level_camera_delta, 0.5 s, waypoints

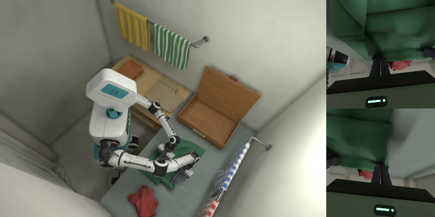R 136 1455 252, -51 68 -53, 71 -1 -70, 4. L 11 1455 370, -51 68 -53, 73 1 -68, 4. Base. Camera 2303, 4 86 51, 100 -5 0

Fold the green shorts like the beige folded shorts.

R494512491495500504499 L491513493496501504496 B500500500
